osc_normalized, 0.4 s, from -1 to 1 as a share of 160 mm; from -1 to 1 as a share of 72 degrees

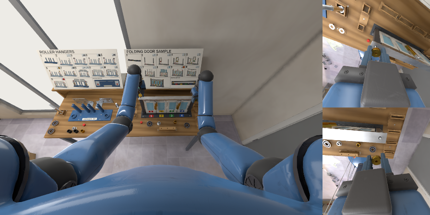R 587 -246 279, 3 0 -100, 27 -96 0, 27. L 632 155 277, 0 0 -100, 27 -96 0, 26. Base. Head 0 58. Camera 100 -1 956, 53 0 -85, 0 -100 0

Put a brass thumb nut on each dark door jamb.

[0.248, -0.044, 0.026, 0.002, 0.021, 0.000, 1.00, 0.000, 0.000, 0.000, 0.000, 0.000, 0.000, 0.99, 0.000, 0.000, 0.000, 0.000, 0.000]
